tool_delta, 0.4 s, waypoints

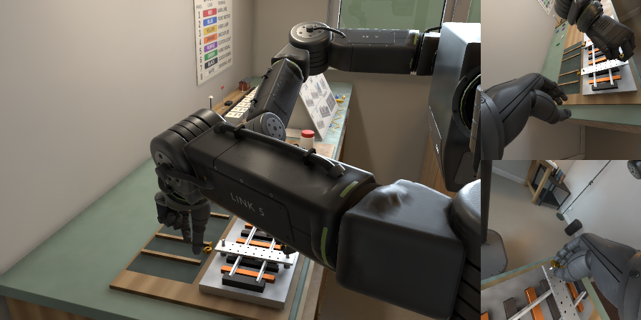R 85 439 616, 3 100 -3, 31 -4 -95, 7, tips 13 29 104, 20 49 105, 5 48 105, -8 36 47, -18 35 43. L -64 342 489, 0 100 -1, 31 -1 -95, 16, tips 13 -25 105, 20 -53 105, 5 -53 105, -9 -34 55, -18 -33 50. Base. Camera 514, 0 41 91, 100 0 0

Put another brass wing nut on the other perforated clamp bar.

R500500507500500500493t501507498i499496499m500496498r500500500l500500500 L500500500t500500500i500500500m500500500r500500499l500500500 B500500500
